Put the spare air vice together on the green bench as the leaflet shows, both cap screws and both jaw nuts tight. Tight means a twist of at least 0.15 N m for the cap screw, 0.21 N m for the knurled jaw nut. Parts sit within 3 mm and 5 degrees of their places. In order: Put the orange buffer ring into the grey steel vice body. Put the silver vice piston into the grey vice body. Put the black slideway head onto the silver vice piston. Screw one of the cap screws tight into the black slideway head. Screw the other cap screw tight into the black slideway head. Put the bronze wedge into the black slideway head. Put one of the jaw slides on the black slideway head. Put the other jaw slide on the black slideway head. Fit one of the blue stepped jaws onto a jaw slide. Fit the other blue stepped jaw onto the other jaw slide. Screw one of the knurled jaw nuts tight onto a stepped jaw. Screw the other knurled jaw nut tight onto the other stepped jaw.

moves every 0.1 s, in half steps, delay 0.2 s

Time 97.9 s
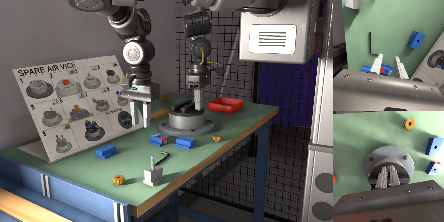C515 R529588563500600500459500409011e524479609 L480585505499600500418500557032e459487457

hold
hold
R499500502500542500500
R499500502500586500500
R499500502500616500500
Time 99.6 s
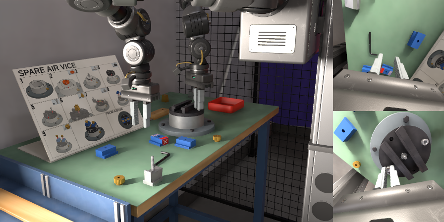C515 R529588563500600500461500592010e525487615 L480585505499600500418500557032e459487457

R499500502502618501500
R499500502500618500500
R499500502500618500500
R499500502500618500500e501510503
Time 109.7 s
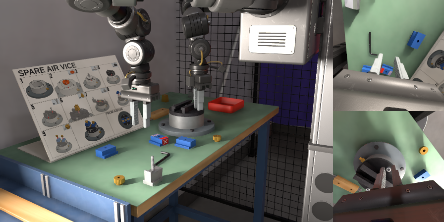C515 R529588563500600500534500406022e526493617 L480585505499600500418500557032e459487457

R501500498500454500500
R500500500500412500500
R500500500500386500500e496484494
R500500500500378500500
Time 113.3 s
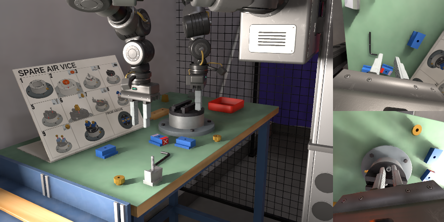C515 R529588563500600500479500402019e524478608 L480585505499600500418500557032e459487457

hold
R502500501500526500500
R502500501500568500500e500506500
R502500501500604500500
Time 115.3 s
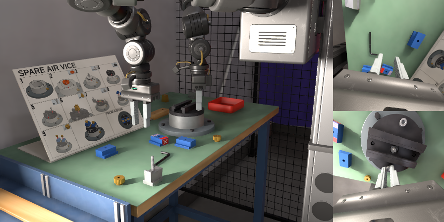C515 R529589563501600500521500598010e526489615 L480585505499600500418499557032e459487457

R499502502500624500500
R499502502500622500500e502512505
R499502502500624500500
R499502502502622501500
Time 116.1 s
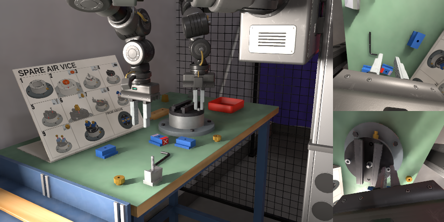C515 R529589562500600500596500474010e526494617 L480585505499600500418500557032e459487457

R501502503500624500500
R501502503500598500500
R501502503500554500500
hold
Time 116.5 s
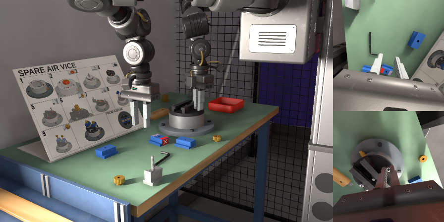C515 R529589563500600500547500412010e526492617 L480585505499600500418500557032e459487457

hold
hold
R501502503500500500510
R501502503500500500509
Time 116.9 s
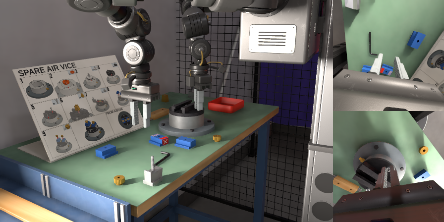C515 R529589563499600500534500406010e526493617 L480585505499600500418500557032e459487457

hold
hold
R501498498500492500500
R501498498500454500500
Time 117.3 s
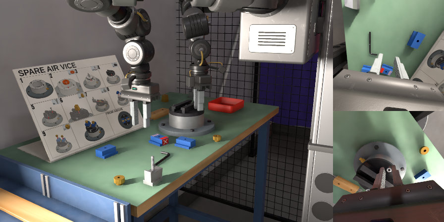C515 R529589563500600500533500406019e526494617 L480585506499600500418500557032e459487457

R500500500500412500500e497484492 Le500502500
R500500500500384500500
R500500500500378500500
R500498500500376500500
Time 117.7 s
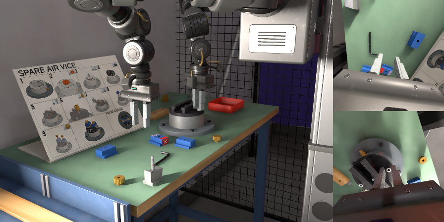C515 R529589563500600500566500425019e526492617 L480585505499600500418500557032e459487457

R500500500500378500500
R500500500500378500500e497482492
R500500500500376500500
R500498500500378500500
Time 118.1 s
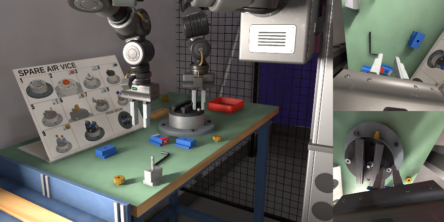C515 R529589563500600499600500496019e526490616 L480585505499600500418500557032e459487457

R502500501500378500500
R500500500500378500500e497484488
R500500500500378500500
R500500500499378502500
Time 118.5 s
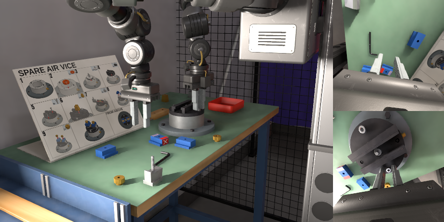C515 R529589563501600500571500570019e525487614 L480585505499600500418500557032e459487457

R503500499500376500500
R502500501500376500500e498482490
R500500500500376500500
R500498500500378500500
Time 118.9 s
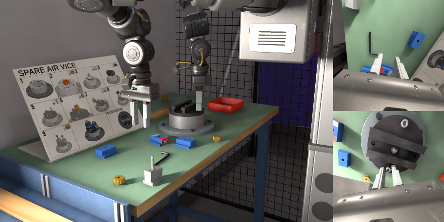C515 R529589563500600500497500600019e525485613 L480585505499600500418500557032e459487457

R500498500500378500500
R502500501500378500500e499484493
R500500500498378499500
R500500500498378499500e501500503
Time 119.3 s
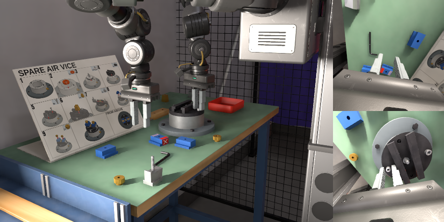C515 R529589563500600500425500566019e524481610 L480585505499600500418500557032e459487457

R500500500500378500500e501512507
R502500501500378500500
R500500500500378500500
R500498500500378500500
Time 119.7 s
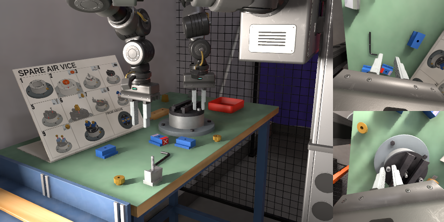C515 R529589563500600500400500490019e524481610 L480585505499600500418500557032e459487456

R500500500500378500500e500502500
R500500500500378500500
R500500500500384500500
R499500502500424500500
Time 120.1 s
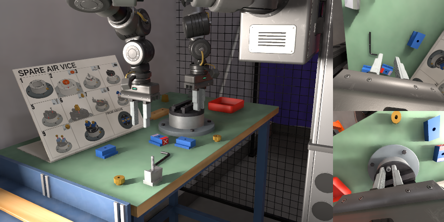C515 R529589563500600500439500421019e524480610 L480585505499600500418500557032e459487456

R502500501500464500500
hold
hold
R500500500
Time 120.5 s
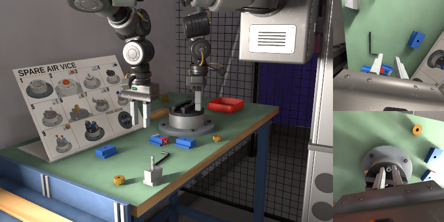C515 R529589563500600500479500402019e524480610 L480585505499600500418500557032e459487457

hold
hold
R500500500
hold
hold
R499500502500500500481
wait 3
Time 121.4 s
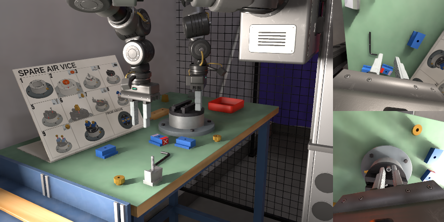C515 R529589563500600500479500402019e524480610 L480585505499600500418500557032e459487456

hold
hold
R502500501500526500500
R502500501500568500500
R502500501500604500500
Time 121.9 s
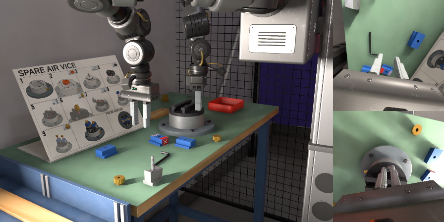C515 R528589563500600500479500402012e524480610 L480585505499600500418500557032e459487456

R500500500500620500500
R500500500500622500500
R500500500500624500500
R500500500500624500500
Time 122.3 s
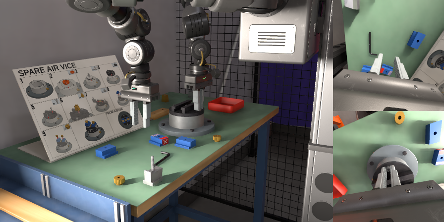C515 R529589563500600500429500430012e525482611 L480585505500600500418500557032e459487456

R498500499500622500500e501510507
R498500499500622500500
R498500499500622500500
R498500499500622500500
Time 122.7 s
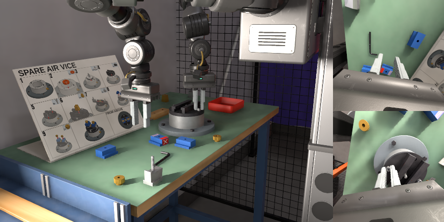C515 R529589563500600500400500504012e525486613 L480585505499600500418500557032e459487457

R496500498500622500500
R496500500500624500500e501512507
R496500500499624502500
R496500500499624502500
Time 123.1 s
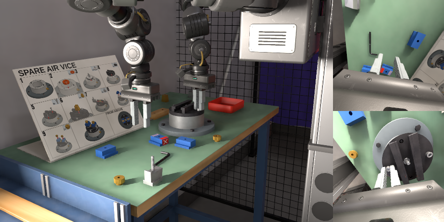C515 R529589563501600500435500576012e526489615 L480585505499600500418500557032e459487457

R496500500500622500500
R495500502500622500500e502510501
R495500502502624501500
R495500502502624501500
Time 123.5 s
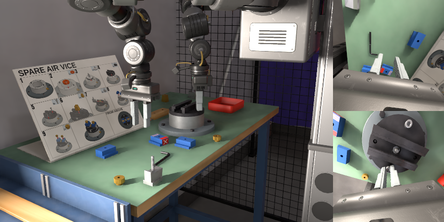C515 R529589563501600500510500599012e526492617 L480585505499600500418499557032e459487457

R495500502502624501500
R496500505502624501500e501506503
R496500505502624501500e497486492
R496500505502622501500e496480494
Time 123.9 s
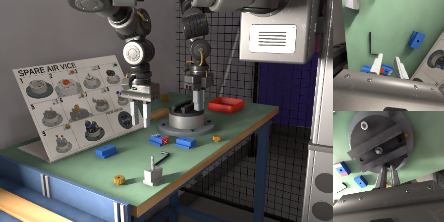C515 R529589562501600499573500568012e527494618 L480585505499600500418499557032e459487456

R498500505502622501500
R498500505502622501500
R498500505502622501500
R498500504503624499500e500510500
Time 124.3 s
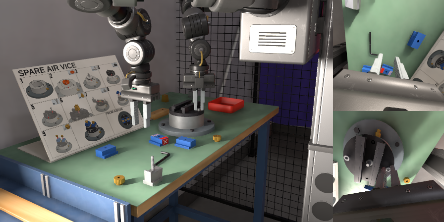C515 R529589562500600499598500483012e526493617 L480585505499600500418499557032e459487456

R498500504501622498500e497484492
R500500504500598500500
R500500504500554500500
hold
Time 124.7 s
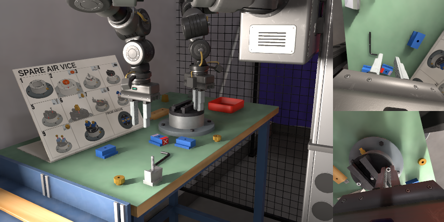C515 R529589562500600500554500416012e526494617 L480585505499600500418500557032e459487456

hold
hold
R502500501500500500500
hold
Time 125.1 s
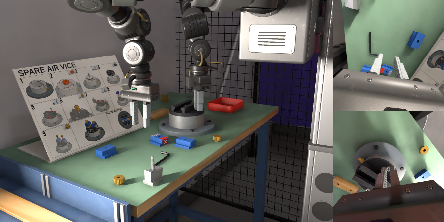C515 R528589562500600500533500406012e526493617 L480585505499600500418500557032e459487457

hold
hold
R502500501500500500510
R502500501500500500507
hold
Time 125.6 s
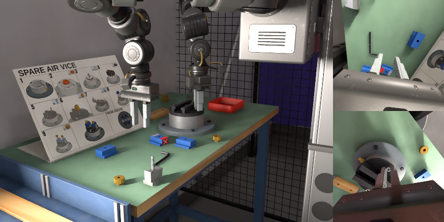C515 R528589562500600500533500405012e526493617 L480585505500600500418500557032e459487457

hold
hold
R499498502
R499498502500482500500
R499498502500440500500
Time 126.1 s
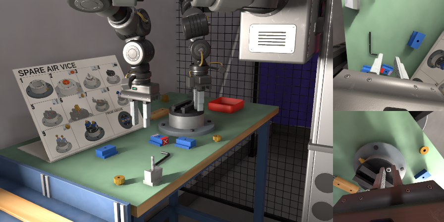C515 R529589563500600500533500405019e526493617 L480585505499600500418500557032e459487457

R500500500500402500500
R500500500500384500500e495484491
R500500500500380500500
R500498500502378501500
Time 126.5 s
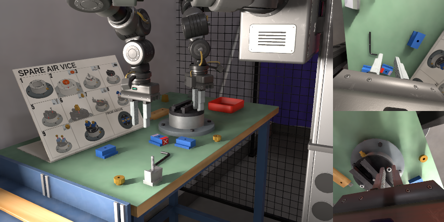C515 R529589563500600500562500422019e526492617 L480585505499600500418500557032e459487457

R501498498500378500500
R500500500500378500500e497484492
R499500502500376500500
R500500500499378502500
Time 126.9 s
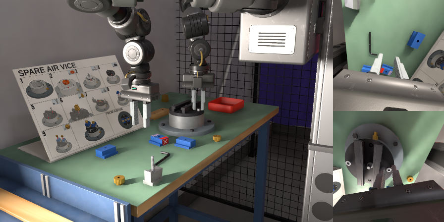C515 R529589563500600500600500490019e526490615 L480585505499600500418500557032e459487456

R500500500500378500500
R501500498500378500500e497482492
R500500500500378500500
R502500501500378500500
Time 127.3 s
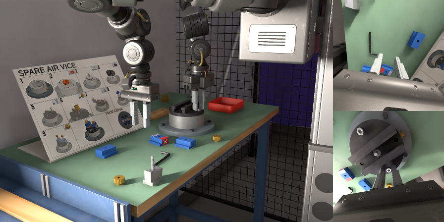C515 R528589563500600500575500566019e525487614 L480585505499600500418500557032e459487456

R502500501500378500500
R502498501500378500500e499484493
R500498500500378500500
R500498500500378500500e498480486
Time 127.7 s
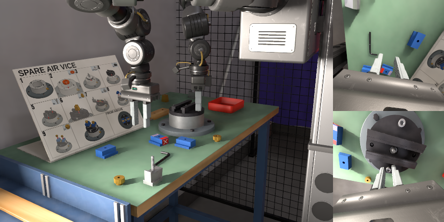C515 R529589563500600500503500600019e525484612 L480585505499600500418500557032e459487457

R500500500498378499500
R500500500500378500500
R500500500500378500500e500498500
R500500500500378500500e501506507
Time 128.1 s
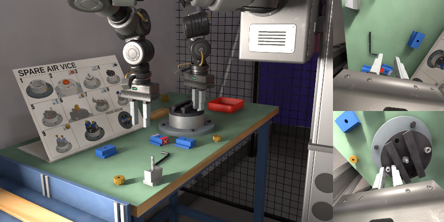C515 R529589563500600500429500571019e524481610 L480585505499600500418500557032e459487457

R501500503500394500500
R500500500500436500500
R500500500500476500500
R501500498
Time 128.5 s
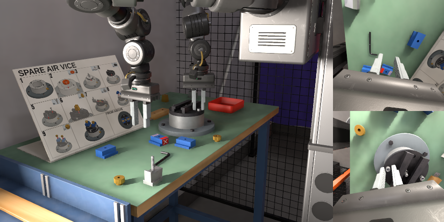C515 R529589563500600500400500500019e525481611 L480585505500600500418500557032e459487456

hold
R500500500500500500481
hold
hold
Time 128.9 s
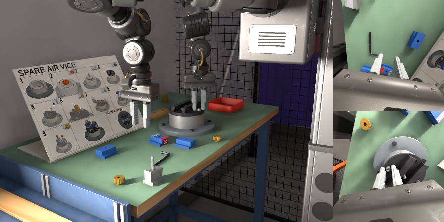C515 R529589563500600500401500489019e524481610 L480585505499600500418500557032e459487456

hold
R498498499500504500500
R498498499500536500500
R498500499500576500500
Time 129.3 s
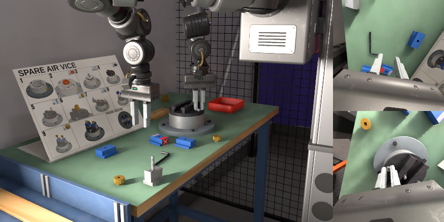C515 R529589563500600500401500489011e524481610 L480585505499600500418500557032e459487456

R498500499500606500500
R497500501500616500500
R497500501502618501500e501512507
R497500501502618501500
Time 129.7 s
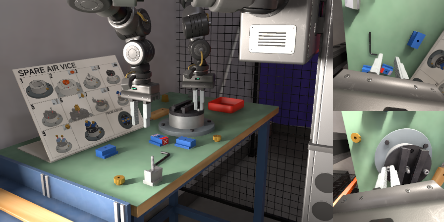C515 R529589563501600500408501538011e525483612 L480585505499600500418500557032e459487456

R497500501501616503500
R497500501501618503500e501510507
R497500501501618503500
R497500501500616500500
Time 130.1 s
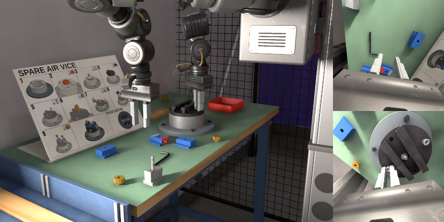C515 R529589563501600500452500588011e525486613 L480585505499600500418500557032e459487456

R497500501500618500500
R497500501500616500500
R497500503502596501500e501506503 Le500498500
R497500503502570501500 L500500500
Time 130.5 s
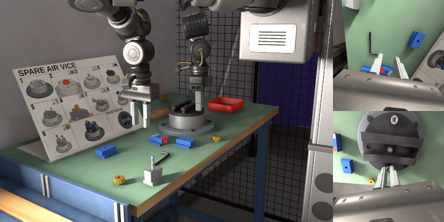C515 R529589563501600499536500593010e526489615 L480585505499600500418500557032e459487457

R497500503502552501500
R497500503500548500500
R500500500500490500500
R500500500
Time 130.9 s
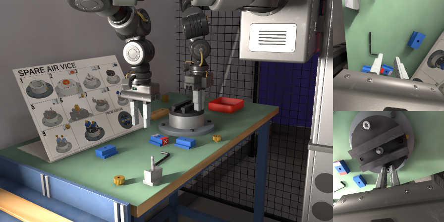C515 R529589563500600500573500568011e526490615 L480585505499600500418499557032e459487457

hold
hold
hold
R500500500500500500510
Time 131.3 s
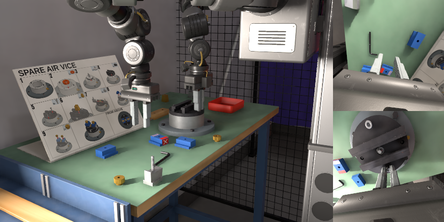C515 R529589563501600500567500574010e526490615 L480585505499600500418500557032e459487457

R500500500500500500509
hold
hold
hold
hold
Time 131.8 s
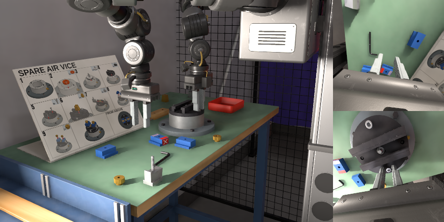C515 R529589563501600500567500574019e526490615 L480585505499600500418500557032e459487457

R502500501500500500481
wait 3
R500500500500504500500
R500500500500518500500
R500500500500530500500
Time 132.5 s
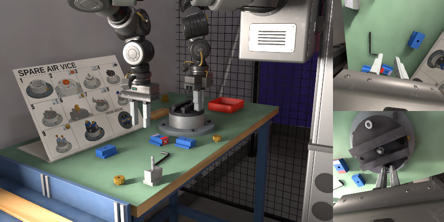C515 R529589563500600500567500574010e526490616 L480585505499600500418500557032e459487457

R500500500500540500500
R500500500500542500500
R500500500500542500500
R500500500500538500500e500500500
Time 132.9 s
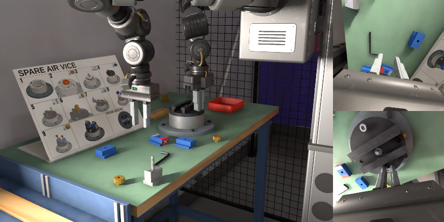C515 R529589563501600500578500563011e526491616 L480585505499600500418500557032e459487457

R500500500500524500500
hold
hold
R500500500500502500510
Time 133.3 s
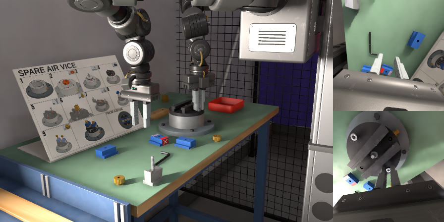C515 R529589563500600500590500543012e526491616 L480585505499600500418500557032e459487457

R500500500500502500509
hold
hold
hold
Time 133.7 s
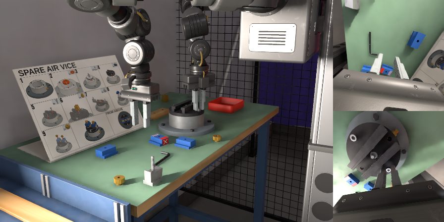C515 R529589563500600500591500542020e526491616 L480585505499600500418500557032e459487457

R500484500
R500464500
R491452505
R478456514
R455468533
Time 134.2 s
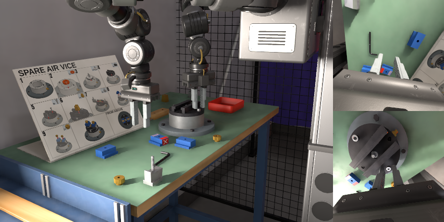C515 R529586563500600500591500542021e526489616 L480585505500600500418500557032e459487457

R433482547
R423496556
R422504557e514492528
R436512546
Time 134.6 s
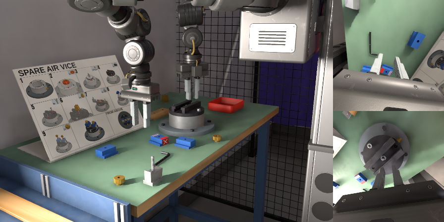C515 R521580568500600500591500542021e528483621 L480585505499600500418499557032e459487457

R454520530
R476528515
R490532507
R497530501
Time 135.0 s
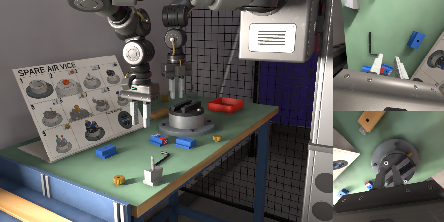C515 R508582577501600500591499542021e530483625 L480585505499600500418500557032e459487457

R500526500
R500518500
R502512501
R500506500
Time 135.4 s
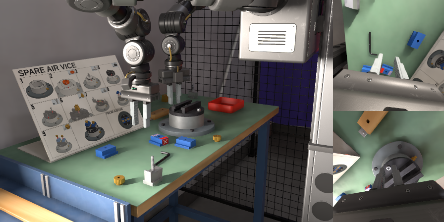C515 R507587578501600500591500542021e530487625 L480585505499600500418500557032e459487457

hold
hold
R500500500500500500479
hold
